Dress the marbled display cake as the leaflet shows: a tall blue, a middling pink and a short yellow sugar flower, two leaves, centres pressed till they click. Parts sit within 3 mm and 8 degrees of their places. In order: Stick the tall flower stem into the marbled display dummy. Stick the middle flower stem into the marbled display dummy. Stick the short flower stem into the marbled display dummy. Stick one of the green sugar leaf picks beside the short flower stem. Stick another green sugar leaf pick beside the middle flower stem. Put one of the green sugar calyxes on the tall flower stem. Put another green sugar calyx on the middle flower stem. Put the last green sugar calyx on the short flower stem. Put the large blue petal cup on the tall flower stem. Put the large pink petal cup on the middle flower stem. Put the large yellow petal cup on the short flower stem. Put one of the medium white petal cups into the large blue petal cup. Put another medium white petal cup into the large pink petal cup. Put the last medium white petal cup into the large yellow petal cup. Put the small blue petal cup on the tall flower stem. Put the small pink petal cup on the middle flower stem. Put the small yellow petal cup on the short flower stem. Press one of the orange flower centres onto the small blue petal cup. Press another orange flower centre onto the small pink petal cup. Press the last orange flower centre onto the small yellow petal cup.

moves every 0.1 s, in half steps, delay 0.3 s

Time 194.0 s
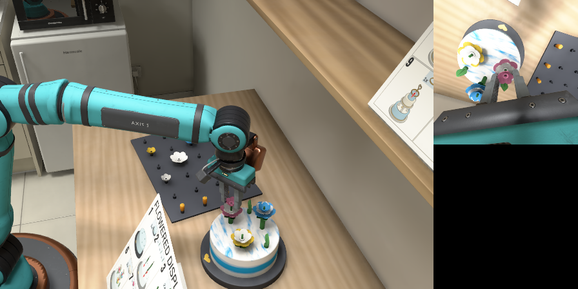C538 R513710453505600502420502561029

R498502501500500500508
hold
R498498501
hold
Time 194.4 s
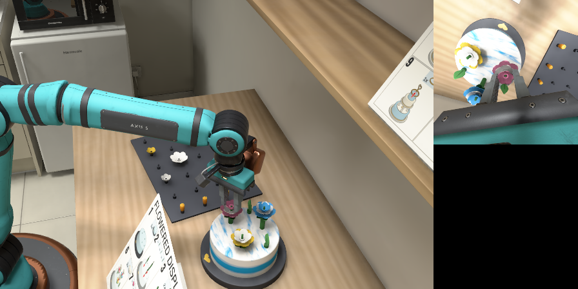C538 R513712454505600502421503561032

hold
R495472504
R492448509500500500508
R478432527500502500500
R463436551500504503500
R446454577500506503500
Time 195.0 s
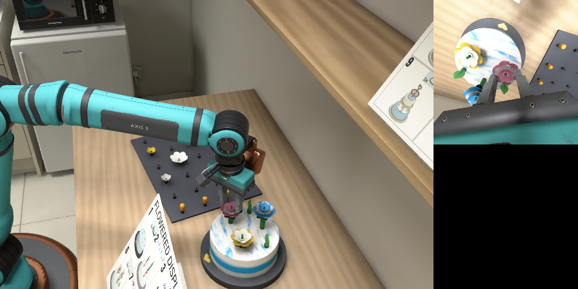C538 R513712454505600502421503561037

R434472597500508503500
R425488608500508500500
R422496610500510500500
R422506609501510502500
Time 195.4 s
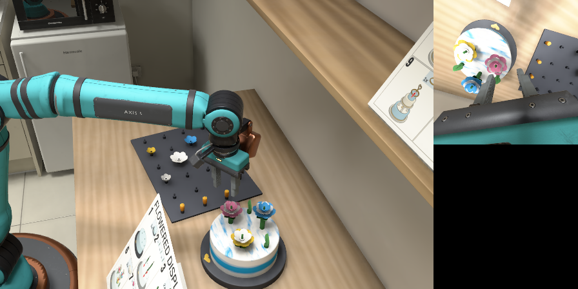C538 R509702460504600502422502562045

R423512607500510503500
R425522609500510503500
R426528608500508503500
R426536605501510501500
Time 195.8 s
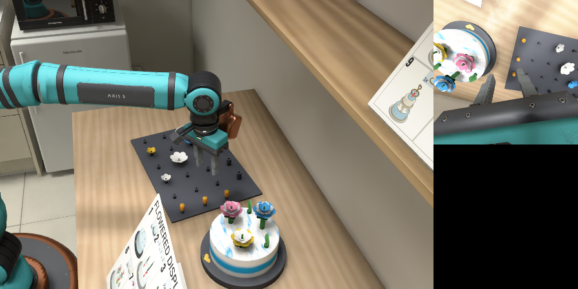C538 R496701479504600502425502566045

R427542603501510501500
R428548601501510501500
R429552601501510501500
R430552599501510501500
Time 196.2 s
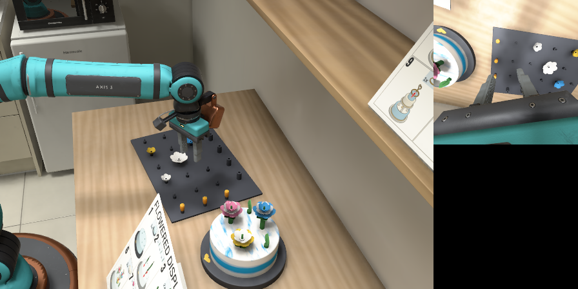C538 R484706497503600501429501570045

R430552599500510503500
R430554599500508503500
R430554598500508503500
R428554599502510501500
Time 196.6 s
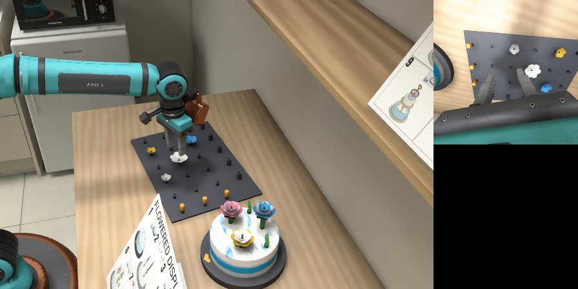C538 R472714514502600501433501574045

R429554597502510501500
R432558594502510501500
R438560589502508501500
R451558568
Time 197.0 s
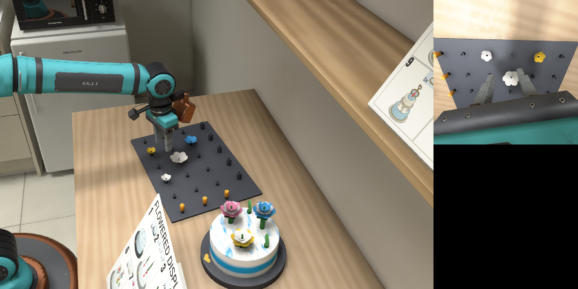C538 R461724531501600500437501578045

R467548545
R482530521
R493514507
hold
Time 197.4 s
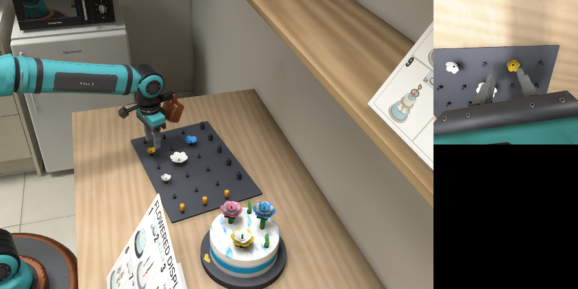C538 R451733545501600500441501581045

R498498499500500500500
hold
hold
R500506497500494500497
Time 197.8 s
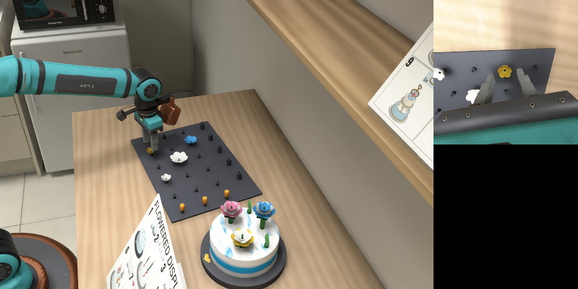C538 R448739549500600500441500581045

R498516496500488500496
R498524496
R498526496
R500520497
R498516499500500500497
R498508499
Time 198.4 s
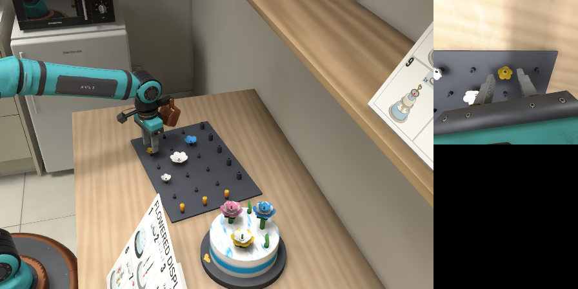C538 R448741549500600500438500578042

hold
hold
R498498499500500500497
hold
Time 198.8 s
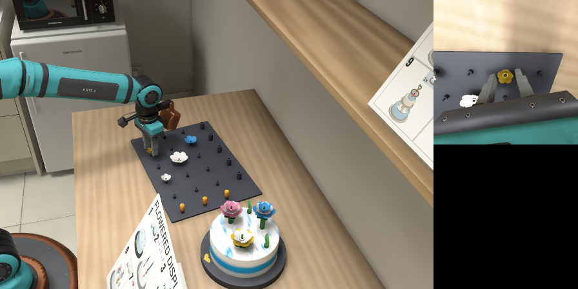C538 R448744548500600500437500578038

R498498499500500500497
hold
R498498499501500498497
hold
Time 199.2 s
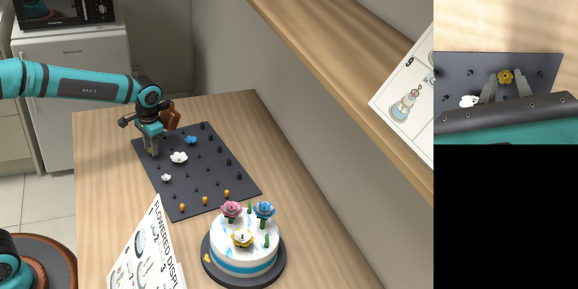C538 R448744548500600500437500578035

R498498499500500500497
hold
hold
R500498497500500500496
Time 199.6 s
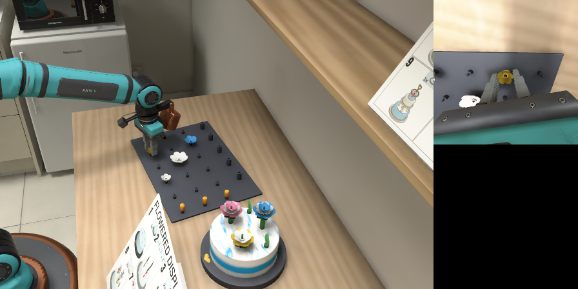C538 R448744549500600500437500578029

R500498497501500498508
hold
hold
hold
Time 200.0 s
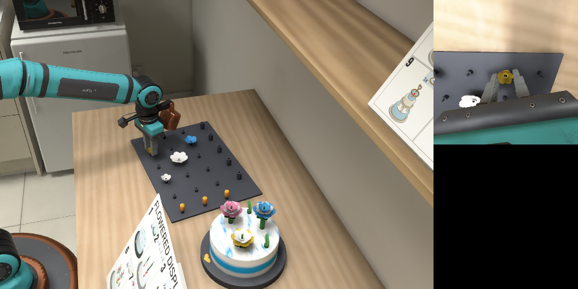C538 R448744548500600500437500578029

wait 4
R498498496
hold
hold
hold
R498472496
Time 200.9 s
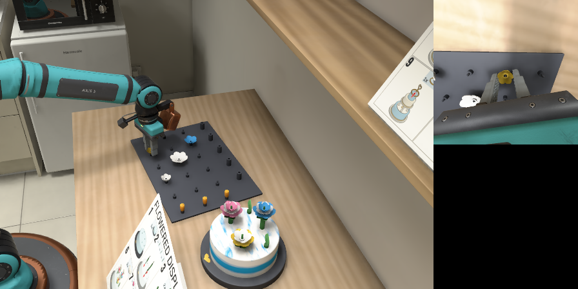C538 R448744548501600500437500578029

R502444491
R514418473500498500500
R527414450
R545424423500496500500
R558440405500494500500
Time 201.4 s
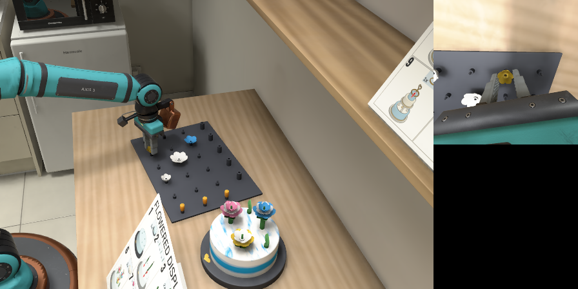C538 R448741548501600500437500578029

R565454390499492502500
R570460386500492500500
R568464385498492499500
R570464385499492499500
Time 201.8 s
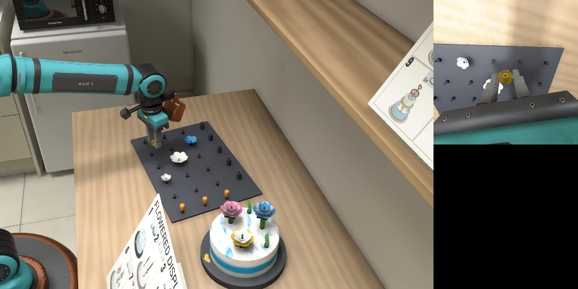C538 R455729537500600501435500576029

R568464383499492499500
R569464384499492499500
R569464384499492499500
R569464386497492500500
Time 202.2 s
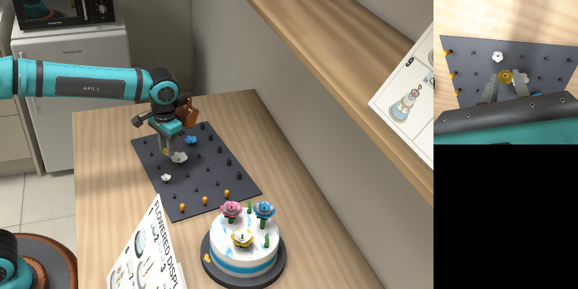C538 R466722519500600501432499573029

R569464385497492500500
R569466385497492500500
R570468385499492499500
R570470385499492499500
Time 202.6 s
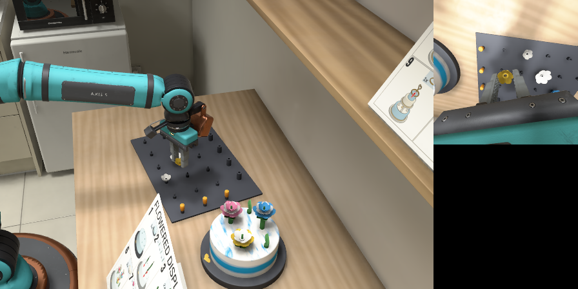C538 R478716500500600501429499570029

R570474384500494500500
R570476384500494500500
R571482384500492500500
R571486383499492498500
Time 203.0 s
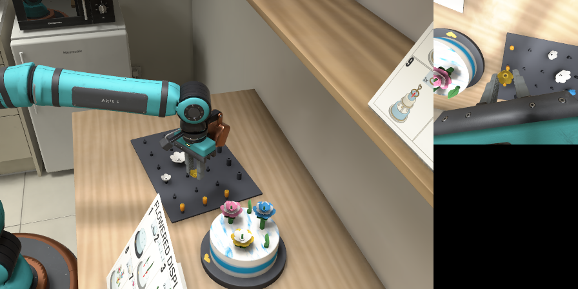C538 R490711480500600500425500567029

R571492383497492500500
R570496383497492500500
R569504385
R566510393499494498500
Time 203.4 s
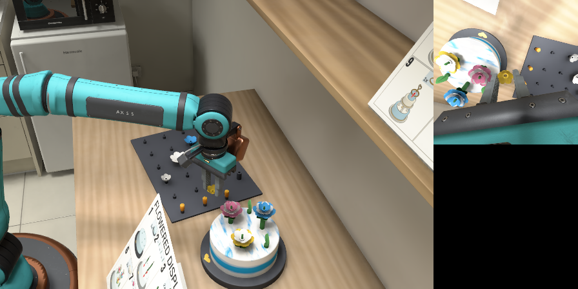C538 R503708461500600501423499563029

R553520414
R535524441
R517520470
hold
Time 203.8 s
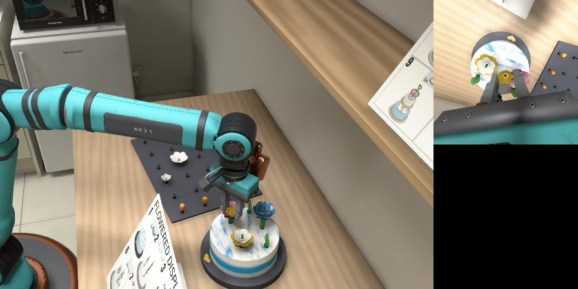C538 R515709441500600500420499560029

hold
R498498501
hold
hold
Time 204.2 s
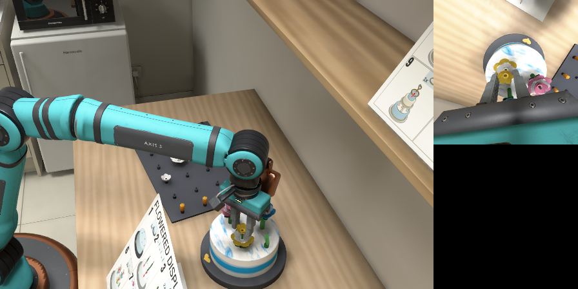C538 R520712433500600500420500560029

hold
hold
R496496505
R498496507
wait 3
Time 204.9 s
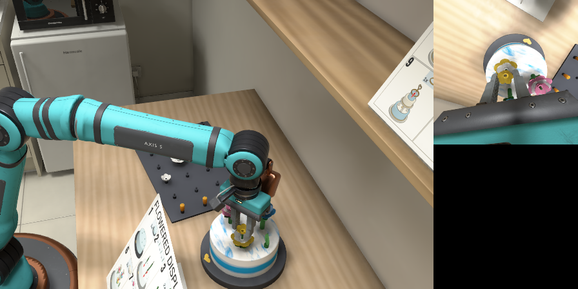C538 R520712433500600500420500560029

R498502501
R498508501
R498514501
R498518501
R498518501
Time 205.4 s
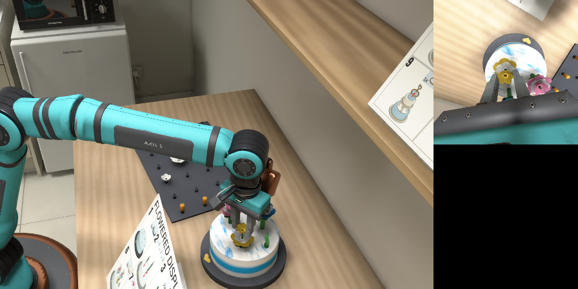C538 R520713434500600500420500560029

R498514501
R498508501
R498502501500498500510
R498498501500498500508
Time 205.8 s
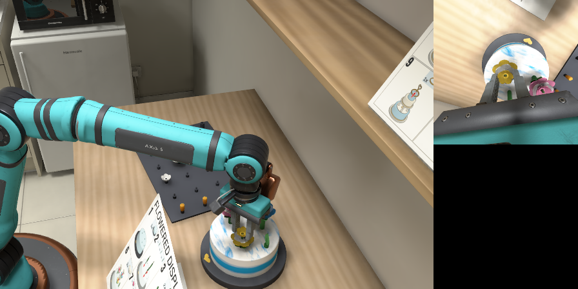C538 R520716434500600500420500560029

hold
hold
R497498502
hold
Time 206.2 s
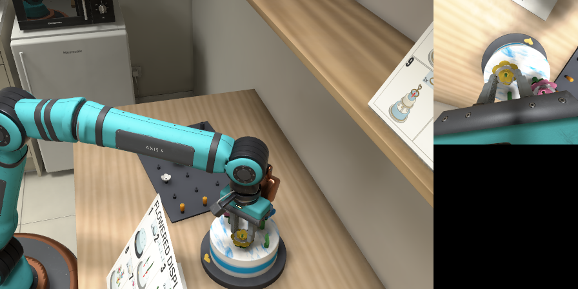C538 R520717434500600500419500559037

hold
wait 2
R498468501
R498440504
R494418512
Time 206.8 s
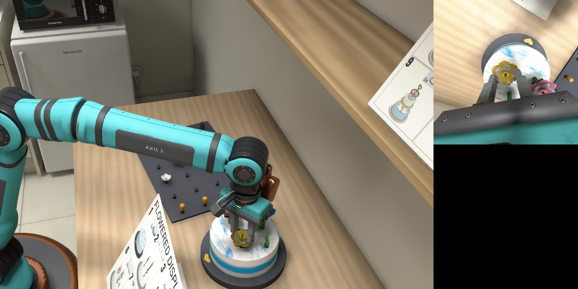C538 R520717434500600500419500559037

R487418527500500500497
R474444553500500500496
R461472583500500500497
R450506608
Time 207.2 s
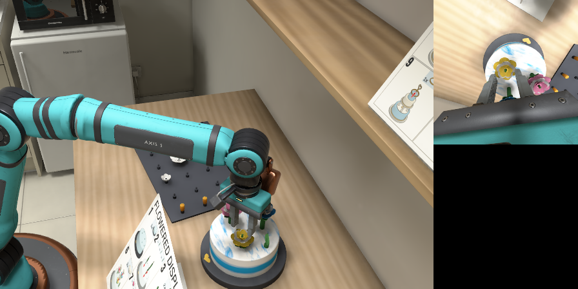C538 R520710434500600500419500559037

R445524622500500500497
R445536624
R442540624
R442540624
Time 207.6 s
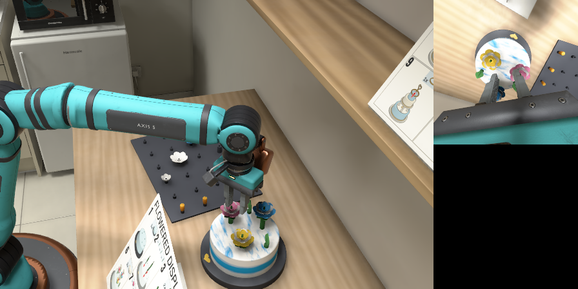C538 R514704446500600500419500559031

R444544623
R447554618
R452570607
R459590587
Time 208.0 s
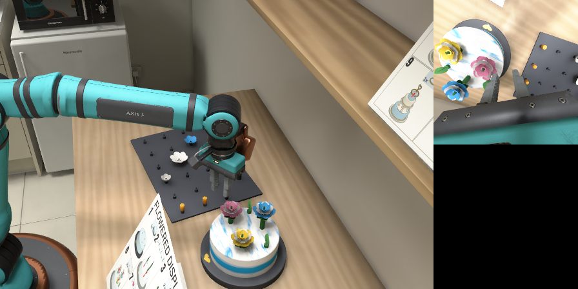C538 R505710466500600500419500559028

R470604564
R483594537
R491574519
R495542506
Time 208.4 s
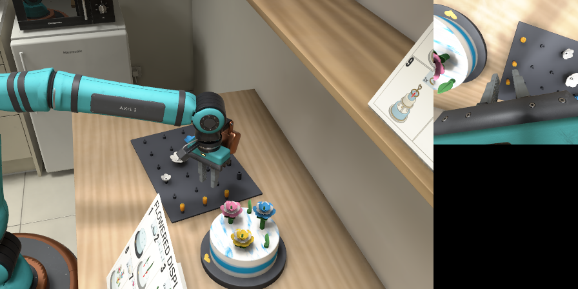C538 R497722485500600500419500559028

hold
hold
hold
hold
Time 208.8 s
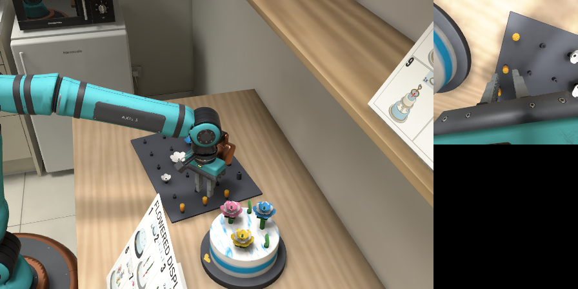C538 R495736490500600500419500559028

hold
R499498498
R500498497
hold
R499498498
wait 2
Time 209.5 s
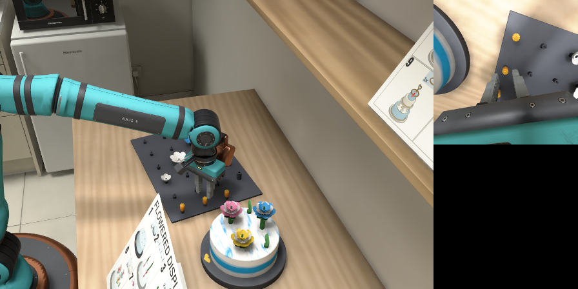C538 R495737490500600500419500559028

R497508500500500500492
R499518498
R499526498
R500528500
R498522501
R498516501
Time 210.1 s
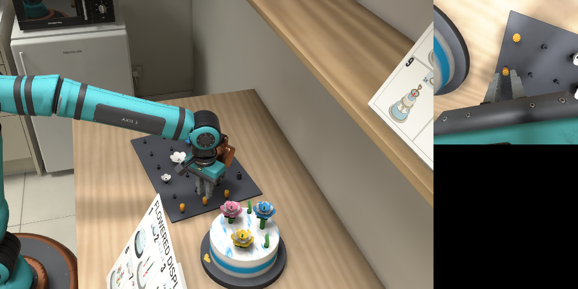C538 R495737489500600500419500559020

R497508500
hold
hold
hold
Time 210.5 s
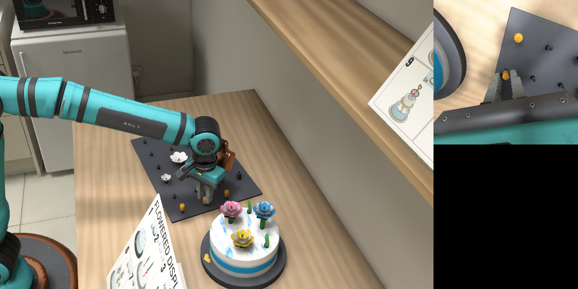C538 R495742489500600500419500559020

R500498500500500500493
hold
R500498500500500500495
R497498500
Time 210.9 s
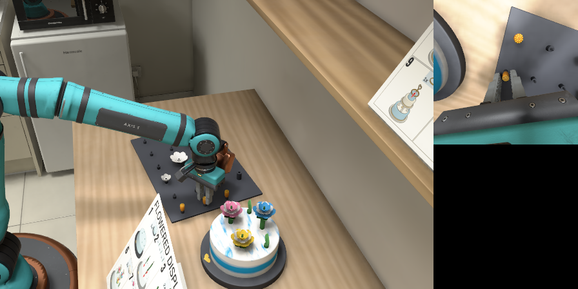C538 R495743489500600500419500559020

R497498500500500500495
R497498500500500500504
hold
hold
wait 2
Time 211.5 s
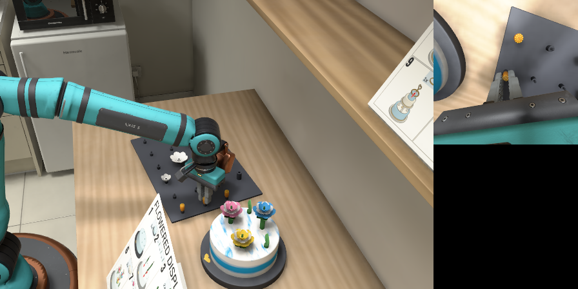C538 R495743489500600500419500559012

R499472498
R504444495
R516414481499502498500
R533400464
R552404442500506500500
R565412430500506500500
R571422422500508500500
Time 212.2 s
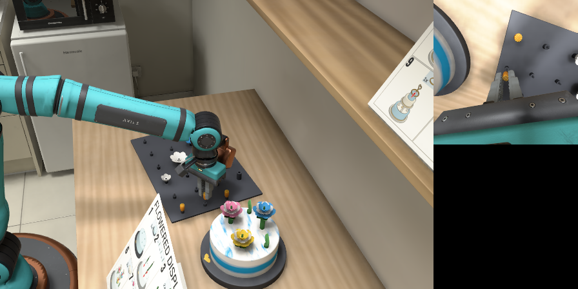C538 R496736489500600500419500559012

R575426417500508500500
R577428417500508500500
R577428417500508500500
R576430417499508498500
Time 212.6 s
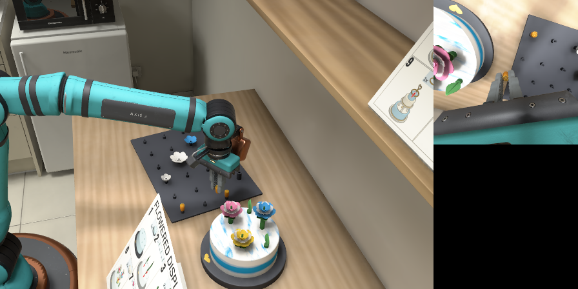C538 R504722480500600500421500561012

R577432417499506498500
R574440418499506498500
R570452425
R553476442500504500500
